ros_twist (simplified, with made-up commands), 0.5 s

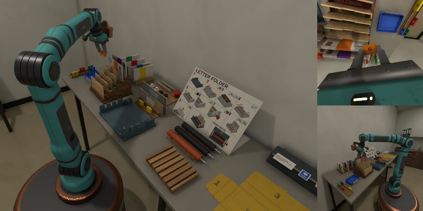R 482 334 260, 23 8 -97, -31 95 1, 39. Camera -162 -809 802, 58 56 -59, 72 -69 6

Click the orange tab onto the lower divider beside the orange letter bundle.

twist: {linear: {x: 0.014, y: -0.125, z: -0.004}, angular: {x: -0.01, y: 0.00, z: -0.59}}
gripper: {position: 0.029}
